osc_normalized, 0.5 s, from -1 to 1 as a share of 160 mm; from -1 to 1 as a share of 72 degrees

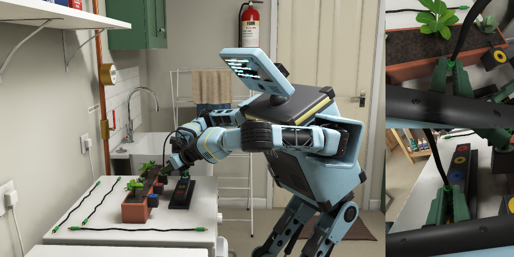R 462 -190 916, 22 92 -31, 97 -23 0, 11. L 567 -150 955, 48 -67 -57, -80 -60 2, 11. Base. Camera 997 1216 1447, -37 -90 -22, -92 38 -2

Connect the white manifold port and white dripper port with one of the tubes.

[0.001, 0.000, 0.086, 0.012, -0.015, 0.001, 1.00, 0.001, 0.000, 0.136, -0.014, -0.014, -0.004, 0.99, 0.000, 0.000, 0.000]
